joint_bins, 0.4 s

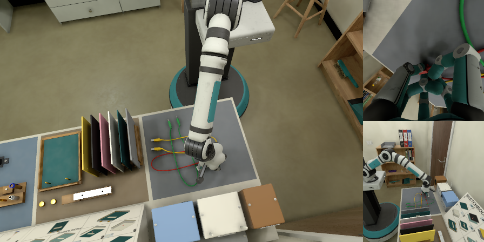R joints 23 50 75 21 65 146, 658 -169 20, 0 36 -93, -100 1 0, 8, tips 0 -8 147, 26 -8 108, 7 13 148, -7 13 148, 20 6 94. Torso joints 554. Base. Camera 859 -324 927, -40 4 -91, 19 98 -4

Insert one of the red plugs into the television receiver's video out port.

128 126 128 128 131 129 0 128 128 129 128 128 128 128 128 128 128 127 127 128 128 128 128 128 128 128
